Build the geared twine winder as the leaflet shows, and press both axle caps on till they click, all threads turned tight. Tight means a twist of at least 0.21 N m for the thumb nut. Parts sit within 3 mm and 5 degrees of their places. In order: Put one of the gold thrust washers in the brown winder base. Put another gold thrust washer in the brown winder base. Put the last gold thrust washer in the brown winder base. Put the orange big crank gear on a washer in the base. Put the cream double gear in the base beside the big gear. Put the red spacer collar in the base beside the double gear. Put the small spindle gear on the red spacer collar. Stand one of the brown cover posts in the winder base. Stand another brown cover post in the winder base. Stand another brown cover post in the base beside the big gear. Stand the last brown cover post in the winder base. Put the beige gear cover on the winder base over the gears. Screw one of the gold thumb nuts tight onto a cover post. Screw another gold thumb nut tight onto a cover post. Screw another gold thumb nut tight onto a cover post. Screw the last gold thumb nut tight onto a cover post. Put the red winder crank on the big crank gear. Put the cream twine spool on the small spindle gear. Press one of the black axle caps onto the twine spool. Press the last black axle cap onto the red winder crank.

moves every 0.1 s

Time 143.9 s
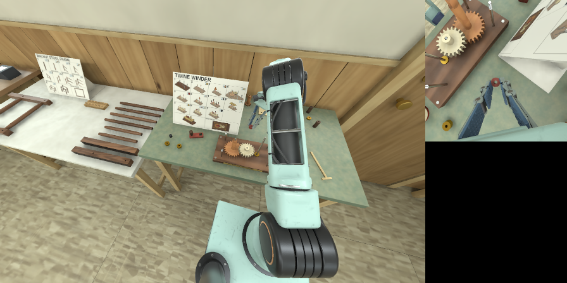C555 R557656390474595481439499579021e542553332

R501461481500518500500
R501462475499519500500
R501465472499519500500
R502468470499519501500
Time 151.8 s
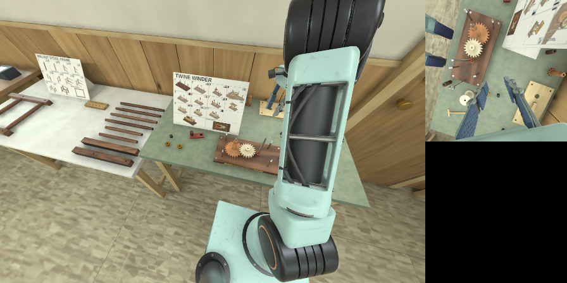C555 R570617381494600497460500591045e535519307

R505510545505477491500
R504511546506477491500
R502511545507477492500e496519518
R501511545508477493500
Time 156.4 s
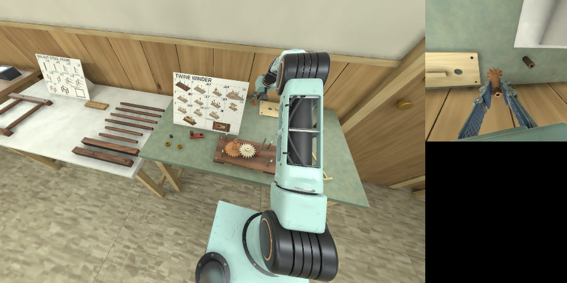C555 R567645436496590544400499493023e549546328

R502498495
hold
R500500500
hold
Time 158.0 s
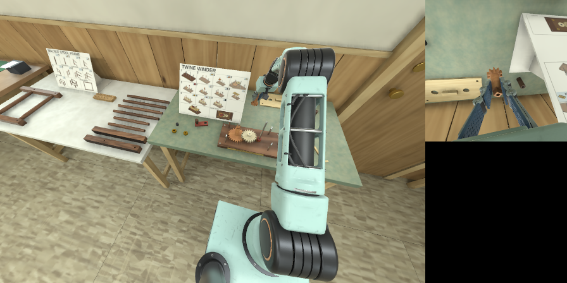C555 R568645434496590544400499494023e549544327

hold
hold
R500493498500499500500
R500484495500498500500
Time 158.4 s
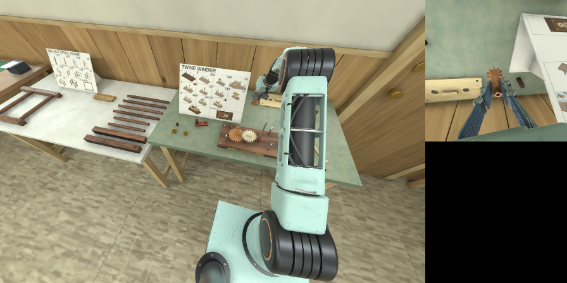C555 R568644434496590544400499494023e549543327

R499475484500495500500
R499468474500492500500
R499466464499491500500
R498469459499490500500
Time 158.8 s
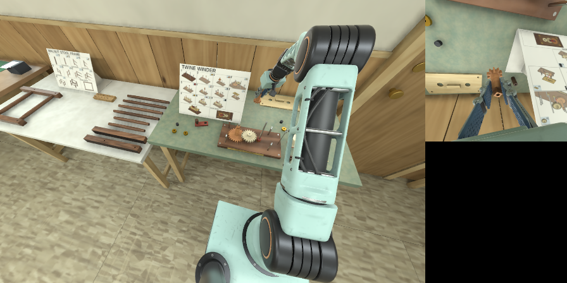C555 R568631424492589544401500484023e551530317

R498473456499490500500
R498474454499490501500
R498476454499489501500
R498478452499489500500
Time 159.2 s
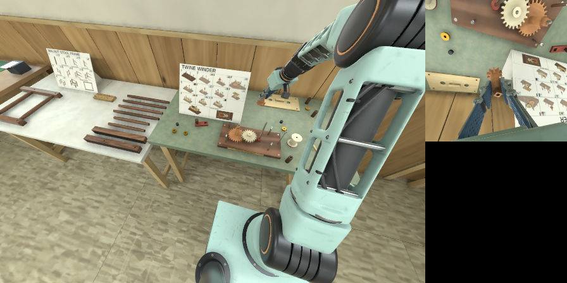C555 R567619404486589543405500469023e554515300

R498480451499490500500
R497481450498490500500
R497484451498489501500
R498486452499490501500
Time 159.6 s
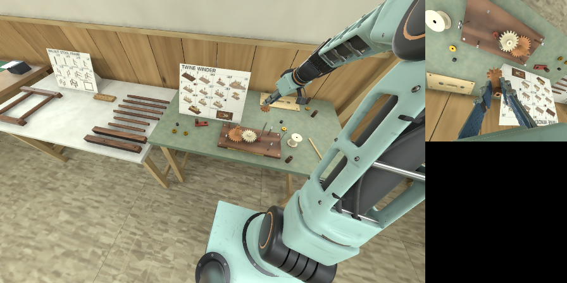C555 R566611383480590540411500455023e553506283

R499491457499492500500
R499496465499494500500
R499502477499496500500
R500505487
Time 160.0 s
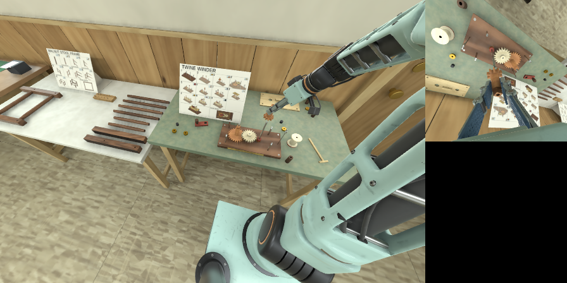C555 R565609368477590538415500447023e550502272

R500505495
R500503499
R500502500
hold
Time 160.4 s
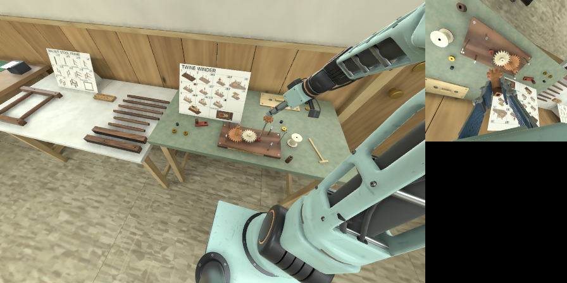C555 R565610366477590537415500447023e551502272

hold
hold
R500503500500500501500
R501506500
R501508500
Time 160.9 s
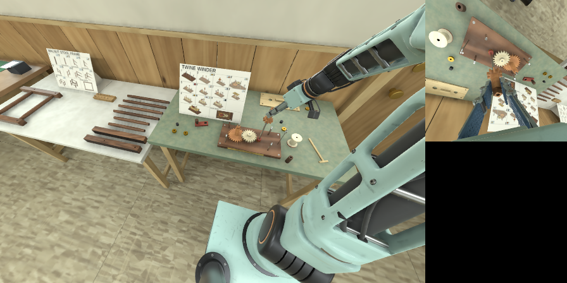C555 R565612366476590537415499447023e551502273

R500509500
R500511500501501500500
R501516500
R500526499
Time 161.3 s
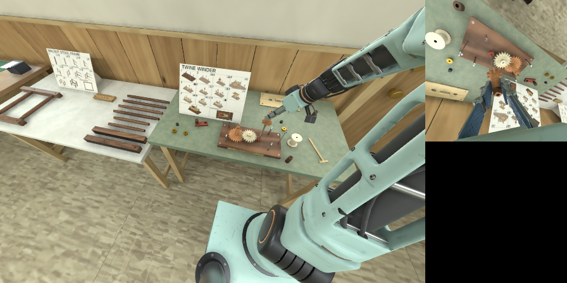C555 R565617366476589538415499447023e553503275

R500537500
R500542500
R501543499e516514525
R501537499500500500500
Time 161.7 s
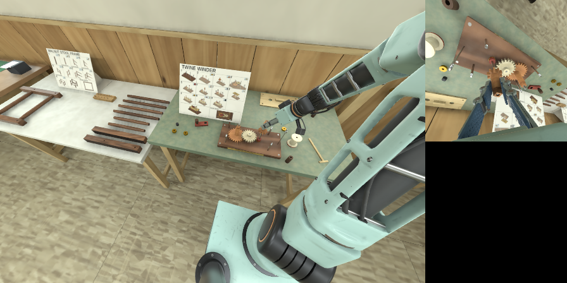C555 R565634366475589538415499447023e560508284

R500531499
R500521499
R500512499
R501504499
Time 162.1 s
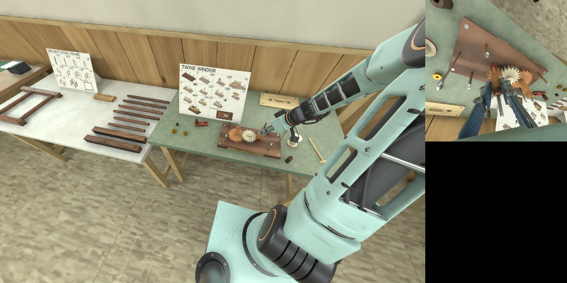C555 R565644366476589538415499447023e565512289

hold
R500500500
hold
hold
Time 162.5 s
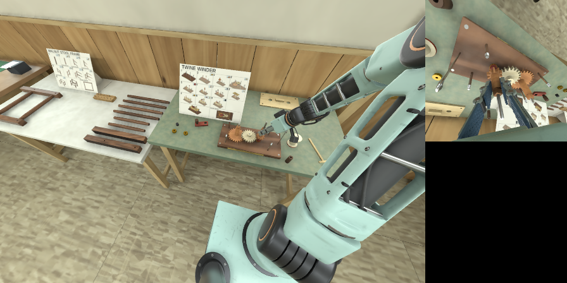C555 R565645366476589538415499447023e565512290

R501502499
R501505499501500500500
R501507499
R500508499
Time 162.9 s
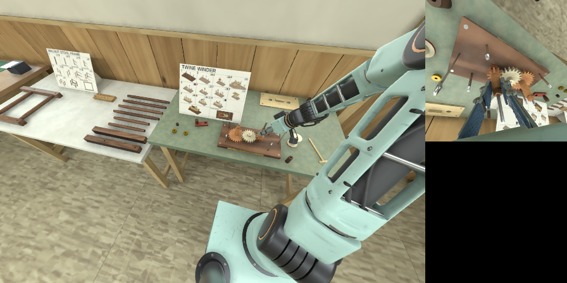C555 R565647366475589539415500447023e567513290

R500508500
R500507500
hold
hold
